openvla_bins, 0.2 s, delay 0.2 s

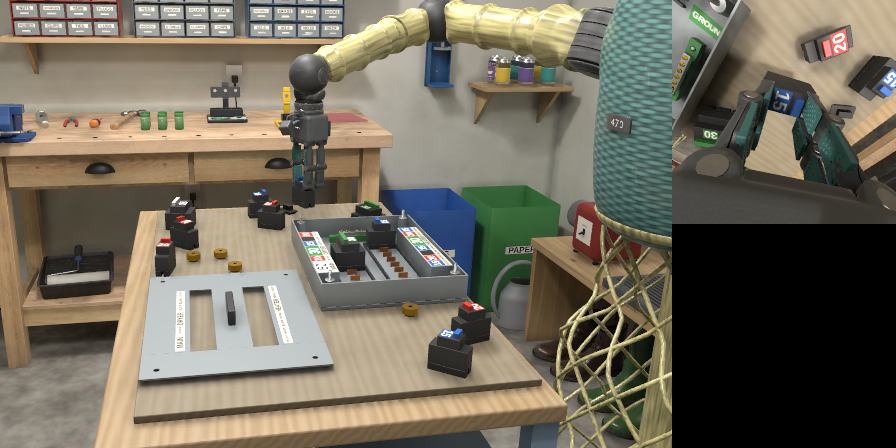R -62 -104 1622, -2 95 31, -56 -27 78, 33. Base. Camera 528, 2 -95 -31

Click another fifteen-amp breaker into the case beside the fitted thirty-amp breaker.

128 122 125 128 128 128 53 128 128 128
